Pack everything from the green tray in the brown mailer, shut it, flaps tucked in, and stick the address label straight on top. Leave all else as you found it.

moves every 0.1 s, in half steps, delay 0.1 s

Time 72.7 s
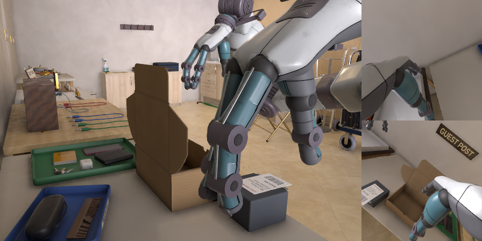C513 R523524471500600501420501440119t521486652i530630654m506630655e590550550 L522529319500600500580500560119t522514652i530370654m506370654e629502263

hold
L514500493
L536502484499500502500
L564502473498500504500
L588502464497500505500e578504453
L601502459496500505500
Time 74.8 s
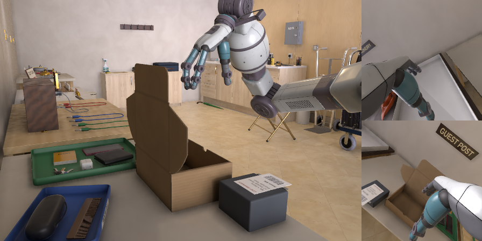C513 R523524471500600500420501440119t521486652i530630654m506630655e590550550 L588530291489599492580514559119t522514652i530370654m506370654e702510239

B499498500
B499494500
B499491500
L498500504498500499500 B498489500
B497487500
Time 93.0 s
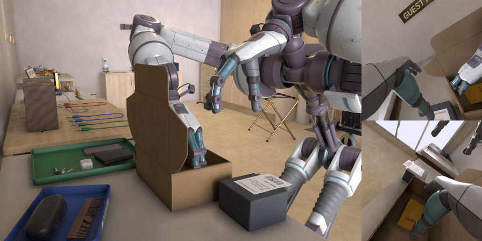C513 R506575451501600499545499411118t522489653i530627654m506628654e465483576 L531530414489599492580514559119t522514652i530370654m506370654e644510362

R483422532
R469438561500498500500
R457460582
R450474592501496498500
R449484595
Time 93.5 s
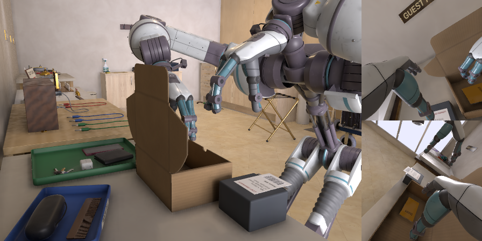C513 R499557465500600498546498411117t522489653i530627654m506627654e468481594 L531530414489599492580514559119t522514652i530370654m506370654e644510362

R449484593502496501500
R449484593502496501500e527542592
R449484593503496499500e530542587
R449486595503496499500e532544582
R447486594
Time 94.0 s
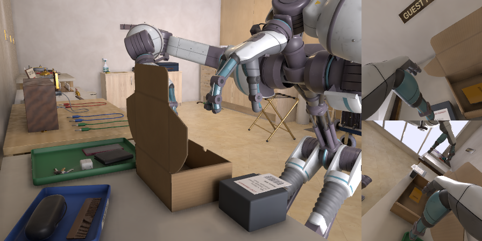C513 R485552490501600498549498413117t522489653i530627654m506627654e476492622 L531530414489599492580514559119t522514652i530370654m506370654e644510362

R438492590502496501500
R432500583503494499500
R423510574504494500500
R414522561504494502500
R407532547502494501500
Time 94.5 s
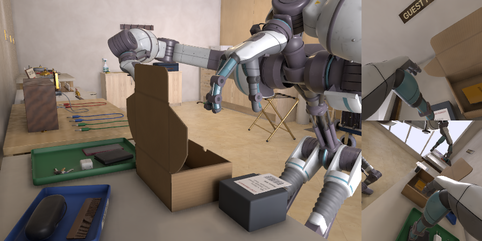C513 R467552512501600498553498416117t522489653i530627654m506627654e484502638 L531530414489599492580514559119t522514652i530370654m506370654e644510362

R407542534503492499500
R410556508504492502500
R418566481504490502500e463498447
R438570453504490502500
R456570438502490501500
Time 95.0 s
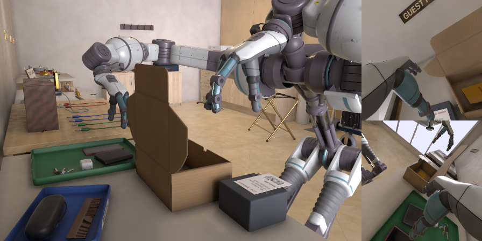C513 R444565515502600499560498420117t522489653i530627654m506627654e480503633 L531530414489599492580514559119t522514652i530370654m506370654e644510362

R474556442501492503500
R485538457
R493518477498498504500
hold
hold
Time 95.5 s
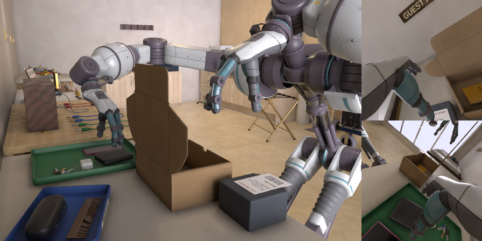C513 R439576504501600499564499423117t522489653i530627654m506627654e471503618 L531530414489599492580514559119t522514652i530370654m506370654e644510362

R500500500500500500500
R500504500t500502500i500496500m500498500
R499526497t500503501i500498501m500499501
R500550496t500505501i500496501m500497500
R500566496t500502500i500498500m500498500
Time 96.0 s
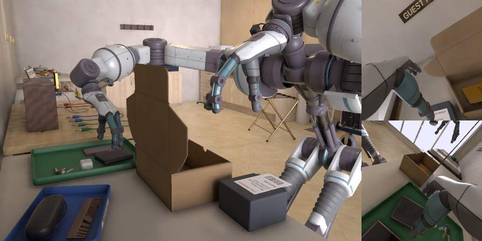C513 R439579504501600499564499424114t522491653i530625655m506626655e471503617 L531530414489599492580514559119t522514652i530370654m506370654e644510362

R499570497t500501500i500499500m500500499
R500556500t500506501i500497500m500498500
R500538500t500501500i500499500m500499500
R500518500t500505501i500496501m500497501
Rt499498499i500502499
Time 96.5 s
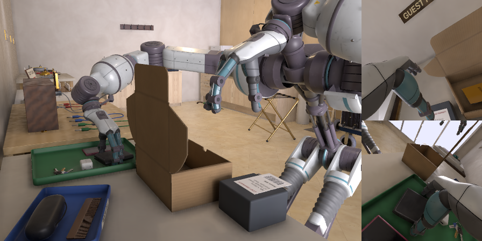C513 R439593503501600499564499423106t522496654i530620655m506623654e469508615 L531530414489599492580514559119t522514652i530370654m506370654e644510362

Rt499498499
R500508500t499497499
Rt500500499i500499500m500498500
Rt500505500i500494500m500495500
Rt500506500i500493500m500495500
Rt500508500i500494500m500494500
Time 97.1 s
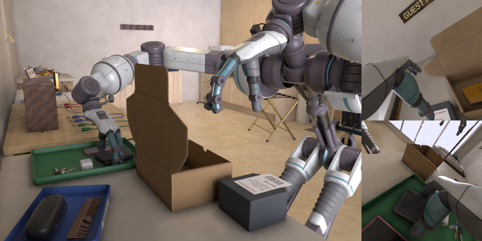C513 R439593503501600498564498423107t521494653i530619654m506622654e469508615 L531530414489599492580514559119t522514652i530370654m506370654e644510362

Rt500508501i500494501m500494501
Rt500509501i500494501m500494501
Rt500509501i500495500m500494501
hold
Rt500502500i500502500m500495500
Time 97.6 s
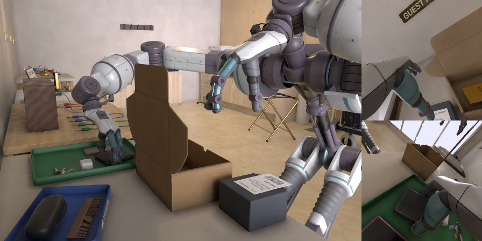C513 R439593503501600499564498423093t521500653i530610655m506617654e469508615 L531530414489599492580514559119t522514652i530370654m506370654e644510362

hold
Rm500495500
Rm500495501
Ri500501500m500495501
Rm500495500
Ri500501500m500495500
Ri500501500m500495500
R499508502m500495501
Ri500501500
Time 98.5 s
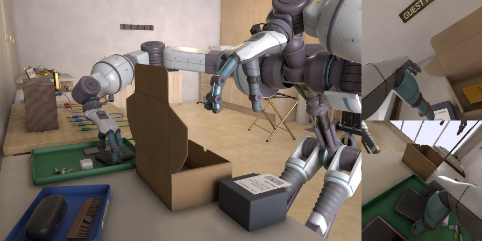C513 R439593503501600499564498424092t521500653i530614655m506612654e469508615 L531530414489599492580514559119t522514652i530370654m506370654e644510362

Rm500495500
Rt500506501i500499500m500499500
Rt500512501i500495500m500498500
Rt501517501i500492500m500496500
Rt501517501i500493501m500494500
Rt501517501i500493501m500493500
Rt501516500
R500506500i500493500m500493500
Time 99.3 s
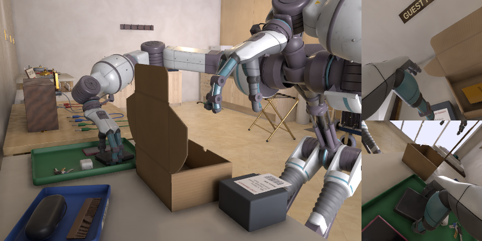C513 R439593503501600499564499423086t521504653i530610655m506611654e469507615 L531530414489599492580514559119t522514652i530370654m506370654e644510362

R500498500
R502478501
R501454503
R505434509500504500500
R508422515500508500500
R512414526500518500500
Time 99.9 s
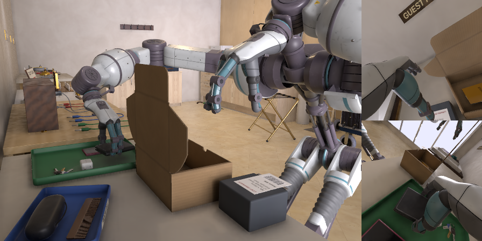C513 R440582505501600499563499422085t522505653i530611655m506611655e471505617 L531530414489599492580514559119t522514652i530370654m506370654e644510362

R517410534500528500500
R525410541500534500500
R533410542501536498500e547510575
R544422534499536497500
R550436526498534499500
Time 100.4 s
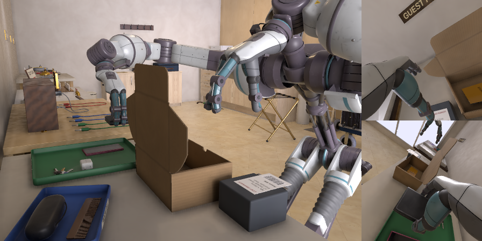C513 R447558514500600499538499408085t522505653i530611655m506611655e481503635 L531530414489599492580514559119t522514652i530370654m506370654e644510362

R552450516500534500500t499514500
R555460510501536498500
R561468507499536497500
R565472502499536497500
R569476495499536497500
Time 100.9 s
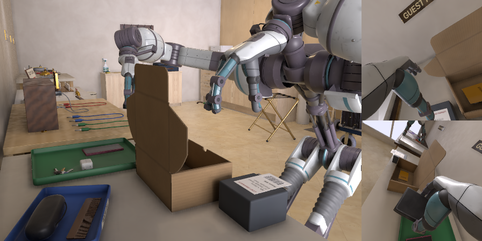C513 R462546518500600499506499400085t521505653i530611655m506611655e492508649 L531530414489599492580514559119t522514652i530370654m506370654e644510362

R569480486498536499500
R566486473500536500500
R563494461501536498500
R555504449499536497500
R548514436498536499500
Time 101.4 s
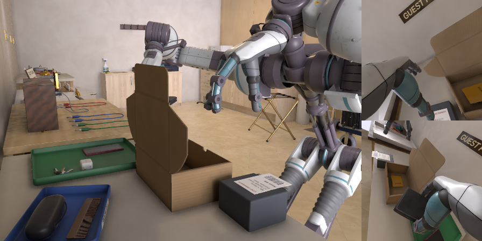C513 R480543511500600499471499404085t521505653i530611655m506611655e494507650 L531530414489599492580514559119t522514652i530370654m506370654e644510362

R542520420498534499500e451430422
R541526409498534499500e442420393
R540532402500532500500e440412374
R538532401500532500500e444414356
R540532402498534499500e451424342
